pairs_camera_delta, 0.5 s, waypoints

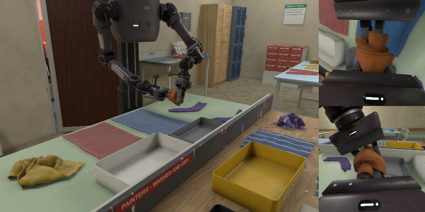R 97 -47 1368, 88 30 -37, -44 22 -87, 7. L 115 -30 1360, -17 98 -2, 42 9 90, 41. Base. Camera 562, 0 -95 -31

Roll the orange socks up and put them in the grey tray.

R: position x=-4 y=-1 z=+0 rotation rx=-0.1 ry=+0.3 rz=-0.1 grip=+4 | L: position x=+2 y=+1 z=+1 rotation rx=-0.3 ry=-0.1 rz=-0.3 grip=-12
